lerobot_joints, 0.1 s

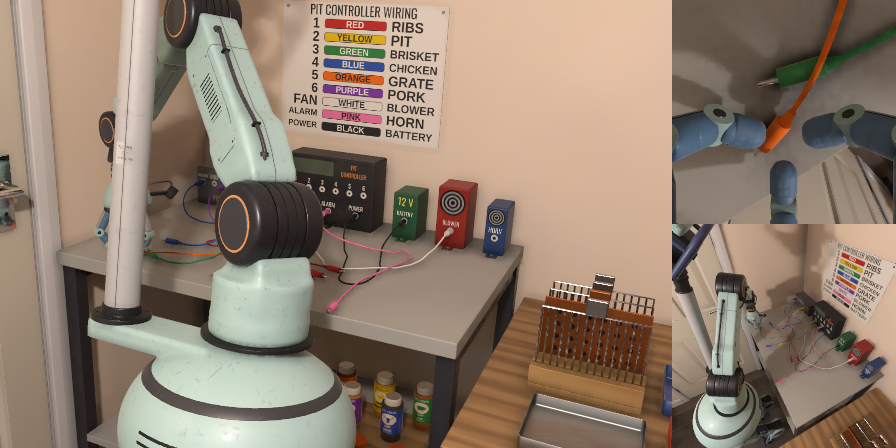R joints -63 34 97 -12 45 -127, 213 471 18, 0 0 -100, -95 -32 0, 26, tips 0 -21 133, 19 10 133, -19 10 133. Torso joints 237. Base. Camera -882 -491 529, 87 39 -30, 42 -90 4
{"j1.pos": -63.4, "j2.pos": 34.1, "j3.pos": 97.1, "j4.pos": -12.2, "j5.pos": 45.3, "j6.pos": -126.9, "grip.pos": 19, "thumb_x.pos": 0.0, "thumb_y.pos": -21.2, "thumb_z.pos": 132.8, "index_x.pos": 18.5, "index_y.pos": 10.3, "index_z.pos": 132.8, "middle_x.pos": -18.5, "middle_y.pos": 10.3, "middle_z.pos": 132.8, "t1.pos": 236.5, "forward.pos": 0.0, "left.pos": 0.0, "turn_left.pos": 0.0}

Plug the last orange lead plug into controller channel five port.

{"j1.pos": -64.1, "j2.pos": 35.2, "j3.pos": 95.2, "j4.pos": -13.5, "j5.pos": 48.0, "j6.pos": -125.0, "grip.pos": 19, "thumb_x.pos": 0.0, "thumb_y.pos": -21.8, "thumb_z.pos": 132.8, "index_x.pos": 19.1, "index_y.pos": 10.9, "index_z.pos": 132.9, "middle_x.pos": -18.8, "middle_y.pos": 10.4, "middle_z.pos": 133.0, "t1.pos": 236.5, "forward.pos": 0.1, "left.pos": 0.0, "turn_left.pos": 0.0}
